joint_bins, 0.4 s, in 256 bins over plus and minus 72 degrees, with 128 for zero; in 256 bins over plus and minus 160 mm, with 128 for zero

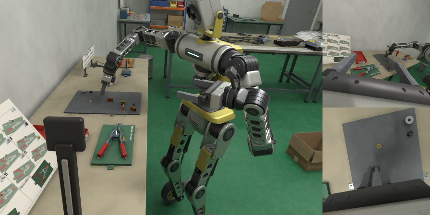R joints 62 85 -81 117 -120 66 68, 395 -410 73, 30 -16 -94, -47 -88 0, 21. L joints 4 33 40 129 -63 84 -30, 332 241 346, 41 -91 -7, -91 -41 2, 110. Torso joints 463. Base. Camera 802 756 648, -51 -72 -48, -83 55 6

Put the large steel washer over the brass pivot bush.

141 106 119 134 126 139 132 1 128 128 128 128 128 128 128 255 128 128 128 128
